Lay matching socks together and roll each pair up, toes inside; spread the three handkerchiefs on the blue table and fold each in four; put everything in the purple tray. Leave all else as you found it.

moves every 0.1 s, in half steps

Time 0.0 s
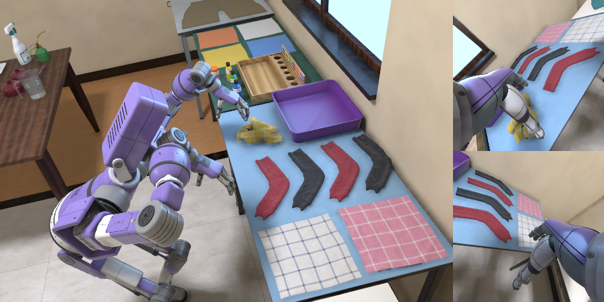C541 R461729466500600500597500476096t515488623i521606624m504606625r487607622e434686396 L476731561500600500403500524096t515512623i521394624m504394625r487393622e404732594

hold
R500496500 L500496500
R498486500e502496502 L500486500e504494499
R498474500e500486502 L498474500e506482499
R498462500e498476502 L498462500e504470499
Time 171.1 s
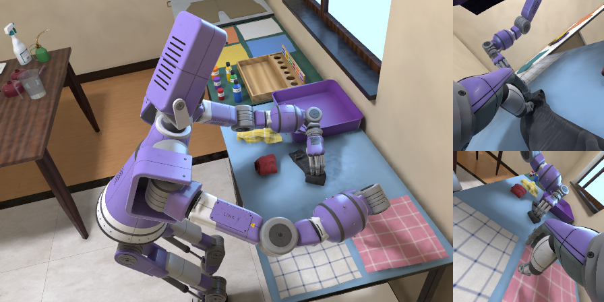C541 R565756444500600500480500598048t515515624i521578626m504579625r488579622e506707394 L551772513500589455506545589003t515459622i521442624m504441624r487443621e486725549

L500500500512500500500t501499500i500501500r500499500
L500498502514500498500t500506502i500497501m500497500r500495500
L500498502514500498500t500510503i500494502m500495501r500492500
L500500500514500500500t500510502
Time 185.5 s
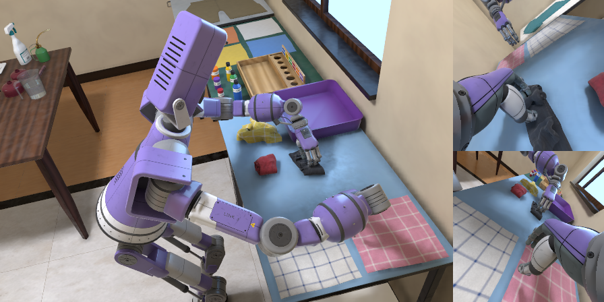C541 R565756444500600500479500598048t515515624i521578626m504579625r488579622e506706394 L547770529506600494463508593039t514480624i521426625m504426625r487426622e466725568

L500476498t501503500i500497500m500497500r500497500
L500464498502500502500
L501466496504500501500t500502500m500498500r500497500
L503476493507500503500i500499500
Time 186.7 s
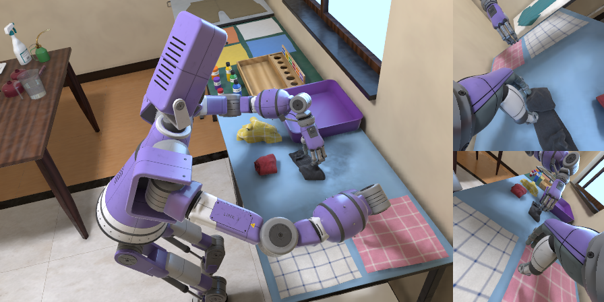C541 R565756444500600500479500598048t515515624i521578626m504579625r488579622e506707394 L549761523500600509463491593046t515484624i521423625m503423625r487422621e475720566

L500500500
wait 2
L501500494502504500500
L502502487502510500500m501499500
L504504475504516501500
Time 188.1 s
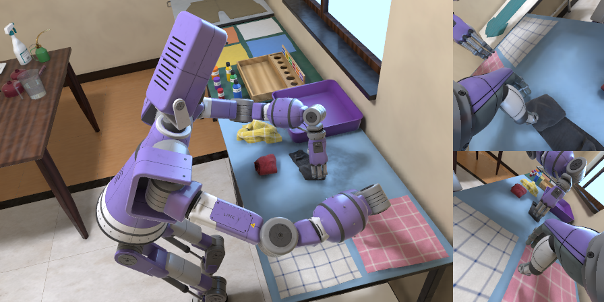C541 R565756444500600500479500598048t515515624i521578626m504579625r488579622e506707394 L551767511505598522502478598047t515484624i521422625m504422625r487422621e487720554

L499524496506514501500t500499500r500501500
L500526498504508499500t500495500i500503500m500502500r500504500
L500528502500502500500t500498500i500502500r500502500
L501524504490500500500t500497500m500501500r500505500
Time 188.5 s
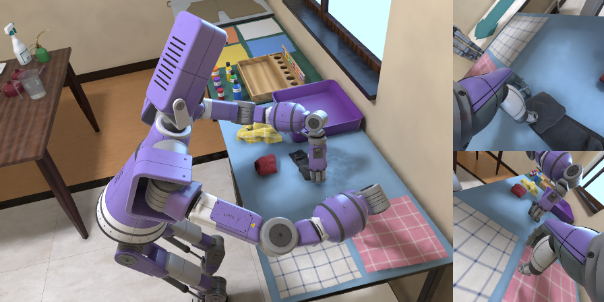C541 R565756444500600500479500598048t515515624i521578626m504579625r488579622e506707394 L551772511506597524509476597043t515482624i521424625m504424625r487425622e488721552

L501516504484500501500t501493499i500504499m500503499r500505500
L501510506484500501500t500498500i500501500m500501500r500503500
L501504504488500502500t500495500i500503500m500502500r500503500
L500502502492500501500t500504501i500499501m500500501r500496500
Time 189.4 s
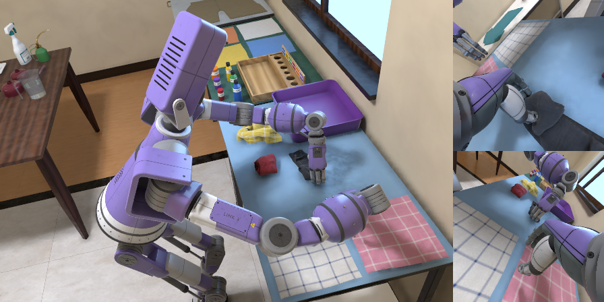C541 R565756444500600500480500598048t515515624i521578626m504579625r488579622e506707394 L551775511505599512509487599042t515482624i521425625m504425626r487425622e486722553

Lt500501500
Lt500498500i500502500m500502499r500502500
L500500502502500500500t500495500r500507500
L501502504t500498500m500503500r500502500
L501502504504498499500t500498500m500501500r500504500
L501500504504498499500t500495499i500503500m500502500r500504500
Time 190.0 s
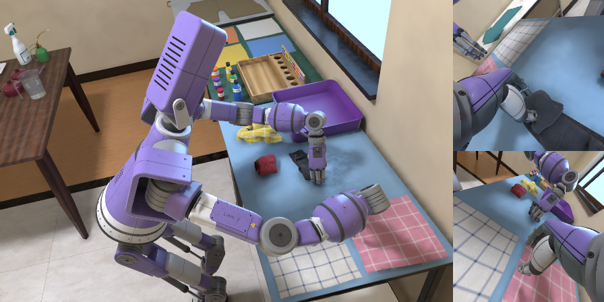C541 R565756444500600500479500598048t515515624i521578626m504579625r488579622e506707394 L551775512505599514509486599037t515479624i521427625m504428625r487428622e486722553

L501500504504500499500t500496500i500504500m500503500r500502500
L501500506504500499500i500502500m500501500r500503500
L501502504504500501500t501494499i500504499m500503499r500503500
L501500504t501489498i500506499m500504499r500504500
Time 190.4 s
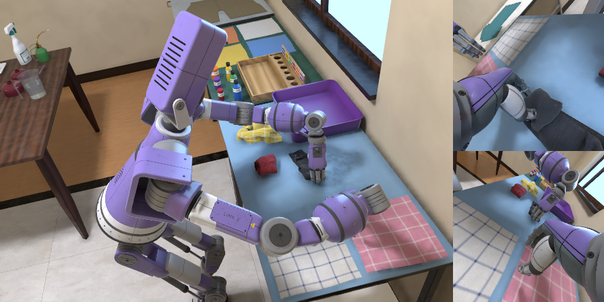C541 R565756444500600500480500598048t515515624i521578626m504579625r488579622e506707394 L552775513505598517509482598029t515475624i521431625m504430625r487433622e486722553

L501500506502500500500
L501500508502500500500m500503500r500502500
L499500506502500500500t500495499i500503499m500503500r500503500
L499500506502500500500t500496499i500503499m500503500
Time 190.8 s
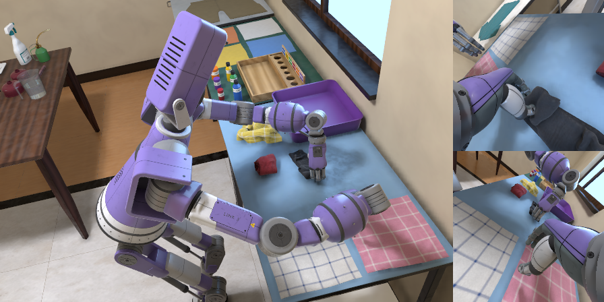C541 R565756444500600500480500598048t515515624i521578626m504579625r488579622e506707394 L552775514505598519509481598016t516466622i521436624m504434624r487436622e487722553

L499500508504500499500i500503500m500503500r500503500
L501498508t500497500i500503500
Lt500497500m500502500r500502500
Lt500497500i500503500m500502500r500502500
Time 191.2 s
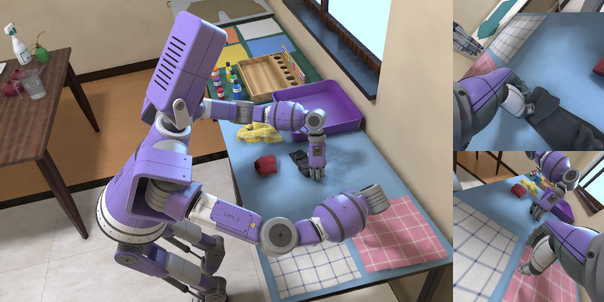C541 R565756444500600500480500598048t515515624i521578626m504579625r488579622e506707394 L552774516505598520509479597010t516463622i521439624m504437624r487439622e486721554

Lt500496499m500503499r500502500
Li500504499r500503500
Lt500496499m500503500
hold
hold
Lt500496499i500503499r500501500
Lm500502499
Li500504499r500501500
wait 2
Lt500495499r500501500
hold
Lm500502500
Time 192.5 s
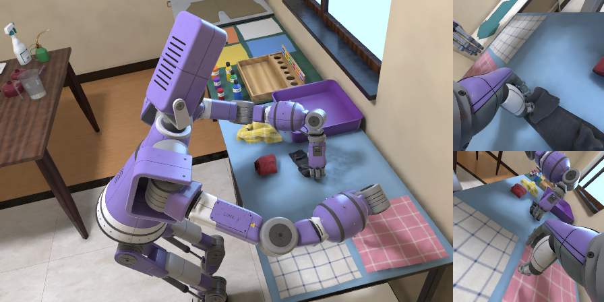C541 R565756444500600500480500598048t515515624i521578626m504579625r488579622e506707394 L552774516505598520509479597005t516461623i521441624m504441624r487444622e486721554

Li500504499
L500498502498498500500m500503499r500501500
L498492502494498501500t500495498i500505499
L497486505486496500500t500494498
L497480507480494502500
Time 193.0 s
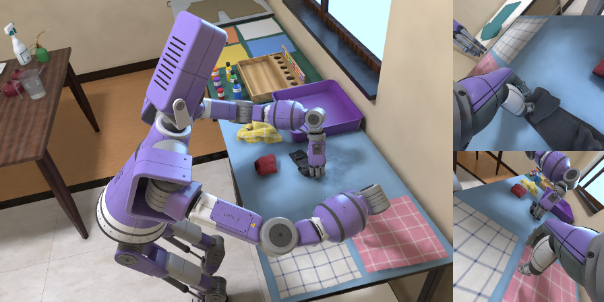C541 R565756444500600500480500598048t515515624i521578626m504579625r488579622e506707394 L551773516505599516507484598005t516461623i521442625m504441624r487445622e486721555

L495476509476492502500
L494476509474492503500r500501500
L494478511476490500500
L495478515478488500500
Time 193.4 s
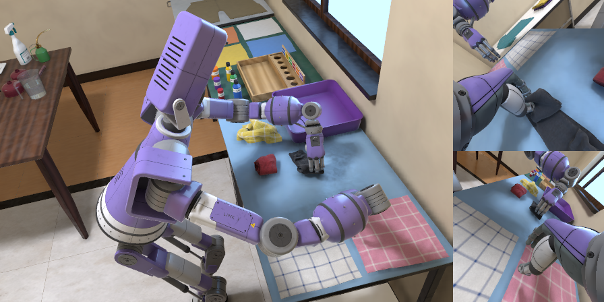C541 R565756444500600500480500598048t515515624i521578626m504579625r488579622e506707394 L550768517504600499501501600005t516461623i521442625m504441624r487446622e482722558

L493478518478486500500
L491478520477484498500
L492484522477484498500
L492490524480484500500
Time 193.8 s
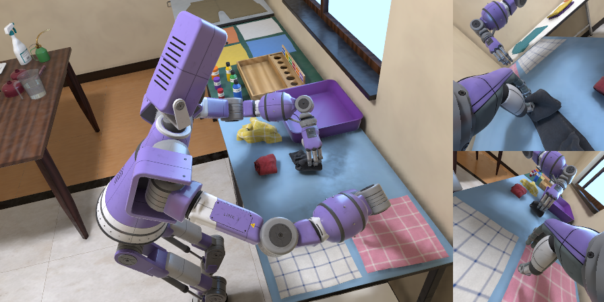C541 R565756444500600500480500598048t515515624i521578626m504579625r488579622e506707394 L549764520506598483491517598004t515461623i521442625m504441624r487446622e475723563

L492496526482484499500
L491500528481484497500
L490502526481484495500e463506521
L489502528483484497500
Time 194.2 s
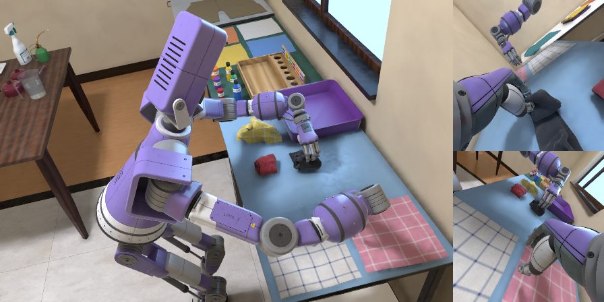C541 R565756444500600500480500598048t515515624i521578626m504579625r488579622e506707394 L547763525510595471480531593004t515461623i521442625m504441624r487446622e468725567

L488502526485486497500
L490504524485486497500
L492508524487488496500
L492512522491490497500
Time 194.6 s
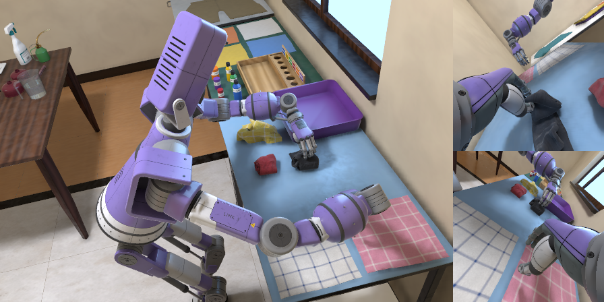C541 R565756444500600500480500598048t515515624i521578626m504579625r488579622e506707394 L545764530516591463472541587004t515461623i521442625m504441624r487446622e461727569

L493516519494490499500
L493518518494492499500
L494516513496494499500
L497510509498496498500
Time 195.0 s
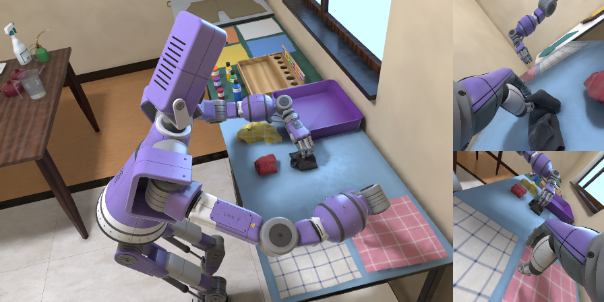C541 R565756444500600500480500598048t515515624i521578626m504579625r488579622e506707394 L544767534519590460468544584004t515461623i522442625m504441624r487446622e458728570

L499506504
hold
hold
hold
L503500504
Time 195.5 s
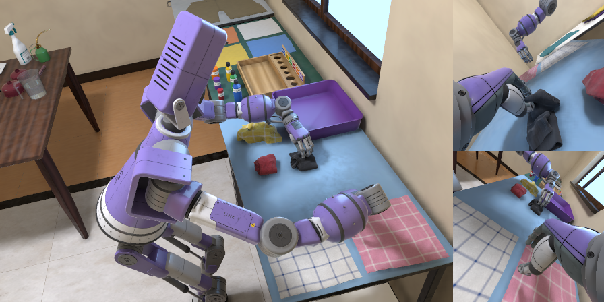C541 R565756444500600500480500598048t515515624i521578626m504579625r488579622e506707394 L544768534520589460467545583004t515461623i522442625m504441624r487446622e457729570

L504500509
L504500513498500500500
L504500513
L506502513
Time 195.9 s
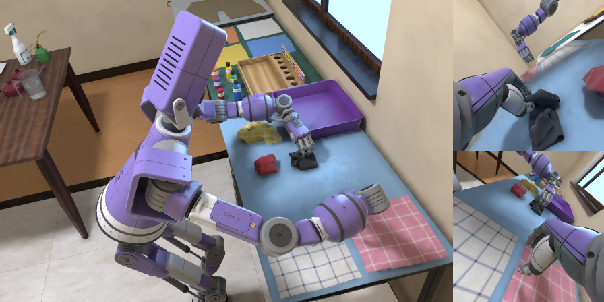C541 R565756444500600500480500598048t515515624i521578626m504579625r488579622e506707394 L545768537520589459467546583004t515461623i522442625m504441624r487446622e459728569

L506502513
hold
hold
hold
L498504502500500498500
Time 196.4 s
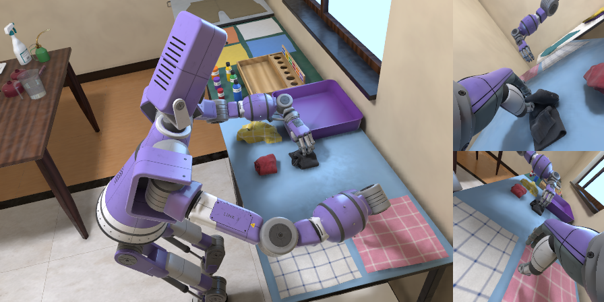C541 R565756444500600500480500598048t515515624i521578626m504579625r488579622e506707394 L545768538520589459467546583004t515461623i522442625m504441624r487446622e460728569

L498508502
L500510502
L500508500498498498500
L500508502
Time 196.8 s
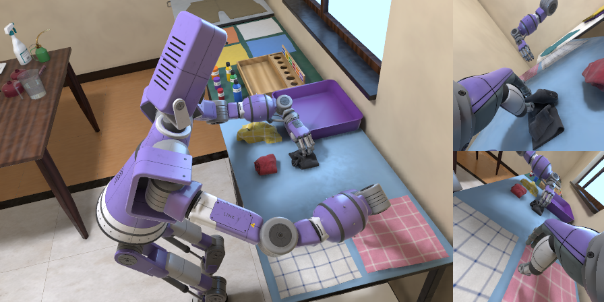C541 R565756444500600500480500598048t515515624i521578626m504579625r488579622e506707394 L545769539521588458467547582004t515461623i522442625m504441624r487446622e459729568

L498508502
L500506502502500500500
L500502500504500501500
L500500500507500503500
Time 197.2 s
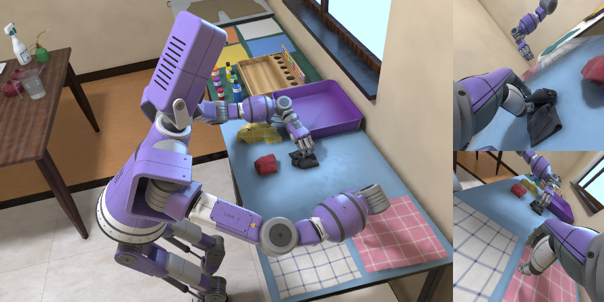C541 R565756444500600500480500598048t515515624i521578626m504579625r488579622e506707394 L545771539521589459467546582004t515461623i522442625m504441624r487446622e459729568

L500498500509500505500
L500498500511500504500t501497499i499503499m501501500r500498500
L500498500513500504500t500504501i499499500m501498500r500494500
L498500500513500506500t500509502i500495501m500495501r501492500
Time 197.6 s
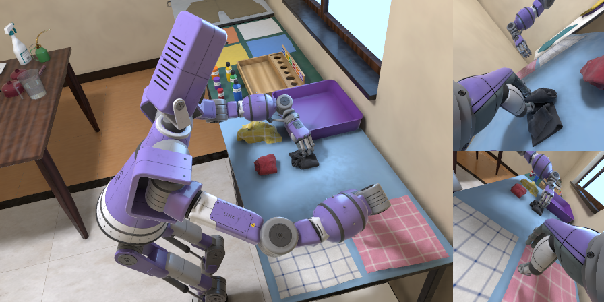C541 R565756444500600500480500598048t515515624i521578626m504579625r488579622e506707394 L545770539519592465466540585005t515461623i521441625m504441625r487445622e459728570

L498498502513500506500r500493500
L500498502513500506500t500511501i500492500m500493500r500491500
L500498502513500504500t500503500i500498500m500498500r500497500
L500498502513500504500t500505500i500495500m500495500r500494500
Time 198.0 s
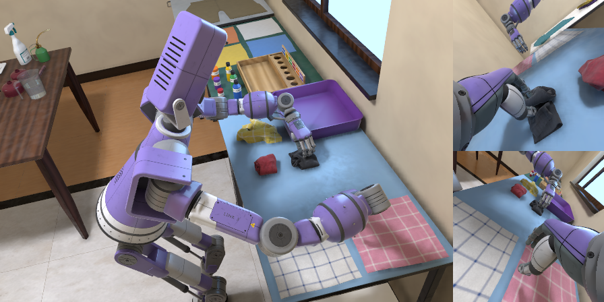C541 R565756444500600500480500598048t515515624i521578626m504579625r488579622e506707394 L545770540515596475464529589023t515473624i521434625m504434625r487434622e460725571

L498498502513500506500t500501500i500498500m500498500r500498500
L498498502513500506500t500504500i500496500m500496500r500495500
L498500502511500506500t500502500i500498500m500499500r500498500
L498500502511500504500t500504500i500496500m500496500r500496500
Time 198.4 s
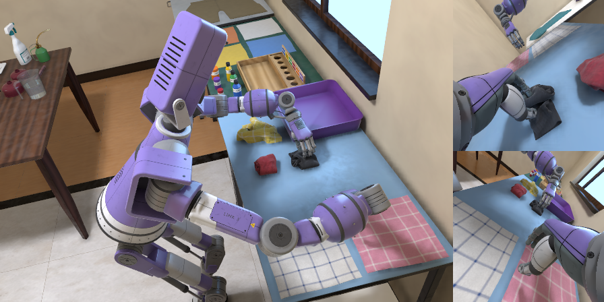C541 R565756444500600500479500598048t515515624i521578626m504579625r488579622e506707394 L544770541511598483463519591029t515475624i521431625m504431625r487430622e461723572

L500498502513500504500i500498500m500498500r500498500
L500498502513500506500t500504500i500496500m500496500r500496500
L500496500513500506500i500498500m500498500r500498500
L500492500511500504500t500504500i500497500m500496500r500497500
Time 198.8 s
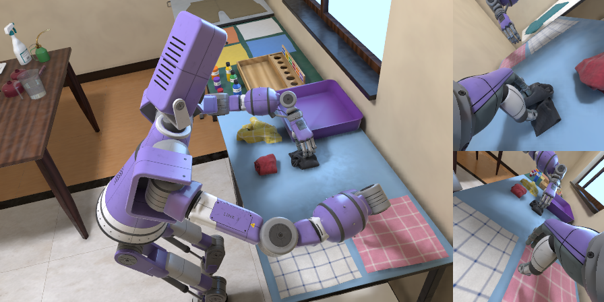C541 R565756444500600500479500598048t515515624i521578626m504579625r488579622e506707394 L544770541507599492463510592036t515479624i521427625m504427625r487427622e462722573

L500488498507500503500t500502500m500498500
L500478498504500501500t500504500i500497500m500497500r500497500
L500468498t500502500
L502470498t500503500i500498500m500498500r500497500
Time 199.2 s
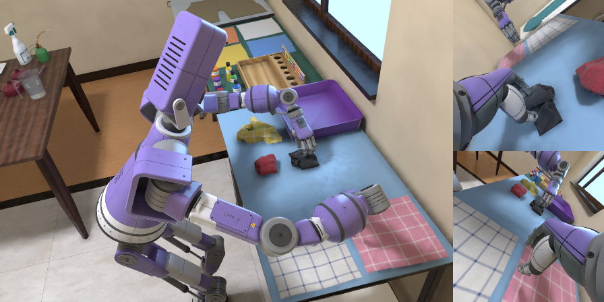C541 R565756444500600500479500598048t515515624i521578626m504579625r488579622e506707394 L544765541506600496463506593043t515482624i521424625m504424625r487424622e463720574

L502480498
L500490498i500499500m500499500r500499500
hold
hold
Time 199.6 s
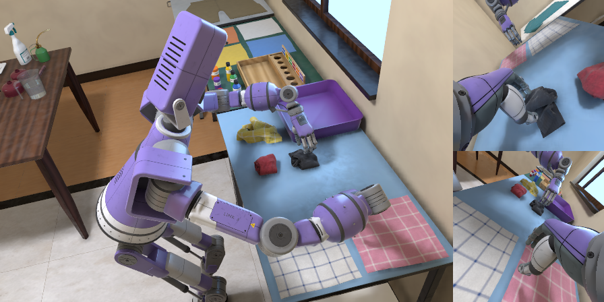C541 R565756444500600500480500598048t515515624i521578626m504579625r488579622e506707394 L544763541506600496463506593046t515484624i521423625m504423625r487422622e463719575

hold
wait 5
L499498496502500502500i500499500m500499500r500499500
L501496492502502502500t500502500i500497500m500497500r500498500
L500492486504504501500t500508500i500492500m500492500r500492500
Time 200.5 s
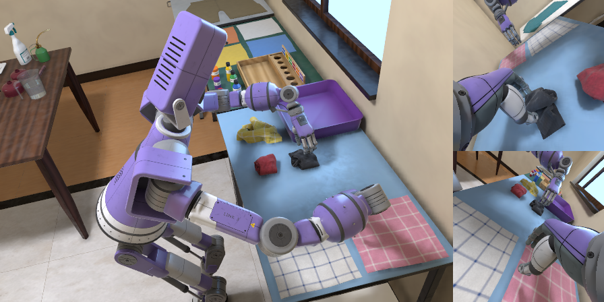C541 R565756444500600500480500598048t515515624i521578626m504579625r488579622e506707394 L544762540505600497463504593048t515485624i521421625m504421625r487421622e463719575

L499490482507504503500t500502500i500498500m500498500r500498500
L498492478509504505500t500506500i500495500m500495500r500494500
L500494478507504505500t500502500i500498500m500498500r500498500
L501498482507504503500t500508500i500492500m500492500r500492500
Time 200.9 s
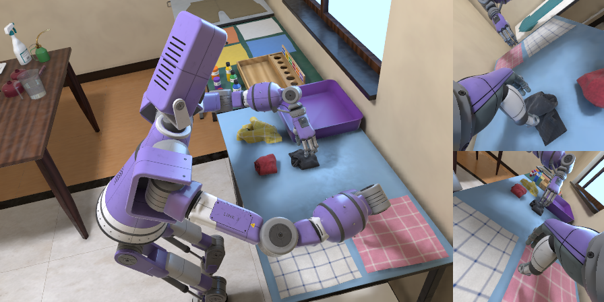C541 R565756444500600500480500598048t515515624i521578626m504579625r488579622e506707394 L544761536503600502466499594059t514490624i521416626m504416625r487415622e466718573

L501500484509504503500t501502500i500498500m500498500r500499500
L501504486509504503500t501506500i500494500m500494500r500494500
L503510485509502503500t500503500i500498500m500498500r500498500
L504516487509500505500t500508500i500492500m500492500r500492500
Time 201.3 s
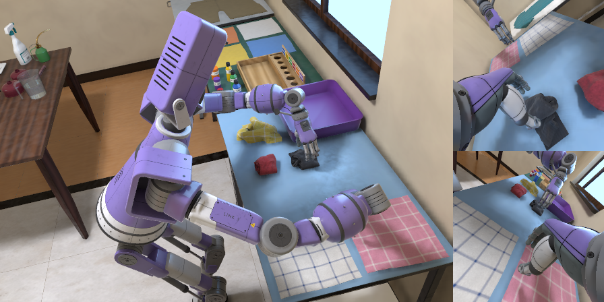C541 R565756444500600500479500598048t515515624i521578626m504579625r488579622e506707394 L544762533501600509468492594071t515496624i521410626m504410625r487410622e469719572

L504520487509500505500t500503500i500498500m500498500r500498500
L504522489509500503500t500507500i500494500m500493500r500493500
L503524493509500503500t500503500i500497500m500497500r500497500
L501524496506500501500t500505500i500495500m500495500r500495500e508500497
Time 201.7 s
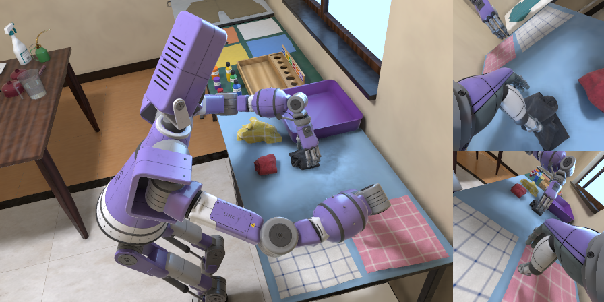C541 R565756444500600500479500598048t515515624i521578626m504579625r488579622e506707394 L545767531498599515468485594084t515503625i521404626m504404626r487403622e471720569

L500524498504500501500
L500524500
L502524498502500500500
L500520500
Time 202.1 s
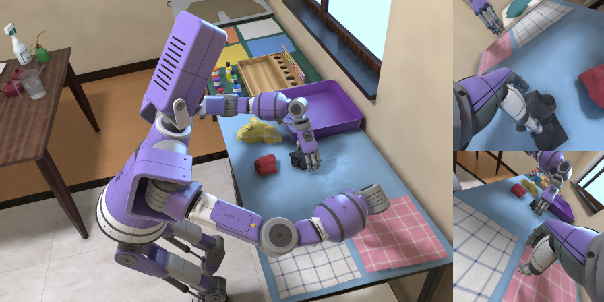C541 R565756444500600500480500598048t515515624i521578626m504579625r488579622e506707394 L545772531498599517468483593088t515505625i521402626m504402625r487401622e472721568

L500514500
hold
hold
L500500500
L500500500500500502500
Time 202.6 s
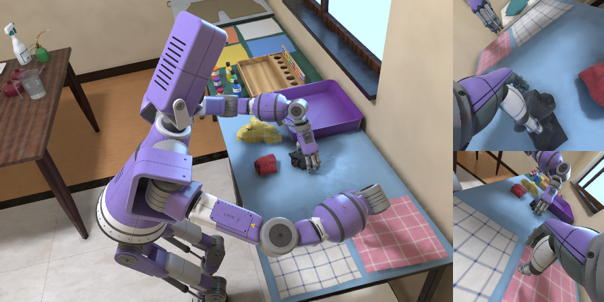C541 R565756444500600500480500598048t515515624i521578626m504579625r488579622e506707394 L545773531498599517468483593088t515505625i521402626m504402625r487401622e472721568

hold
L500500500500500500500
hold
Lt500498500i500502500m500502500r500502500
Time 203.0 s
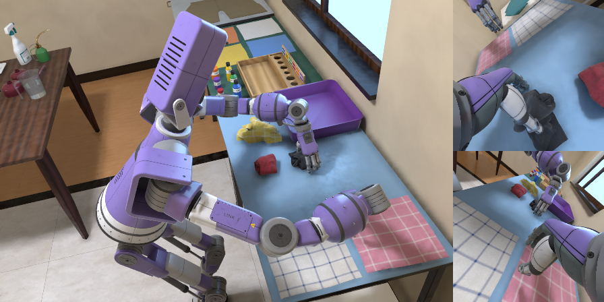C541 R565756444500600500480500598048t515515624i521578626m504579625r488579622e506707394 L545773531497599517468483593088t515505625i521402626m504402625r487401622e472721568

Lt500495500i500504500m500505500r500504500
L500498500498500498500t500493500i500506500m500507500r500506500
L500496500495500497500t500489500i500510500m500511500r500510500
Lt500489500i500510500m500512500r500511500
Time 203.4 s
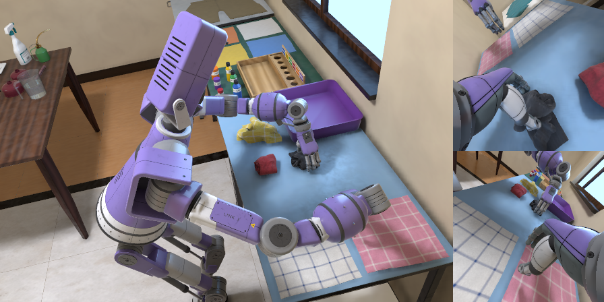C541 R565756444500600500480500598048t515515624i521578626m504579625r488579622e506707394 L545772531499599515468485594070t515496625i521411626m504411626r487410622e471721568

L498498502496500499500t500490500i500510500m500506500r500510500
L498498502496500499500t500497500i500503500m500505500r500504500
L500498502496500499500t500497500i500504500m500504500r500505500
L500498502496500499500t500497500i500504500m500505500r500505500
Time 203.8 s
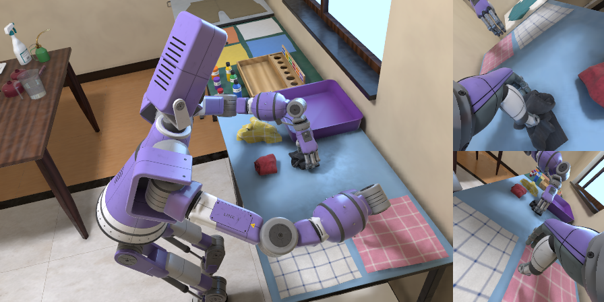C541 R565756444500600500480500598048t515515624i521578626m504579625r488579622e506707394 L545772531500599513468488594057t515490625i521417626m504418626r487417622e470721569

L500498502496500499500m500504500
L498498502496500499500t500496500i500505500m500504500r500504500
L500498502494500499500t500496500
L500500502494500499500t500496500i500505500m500504500r500503500
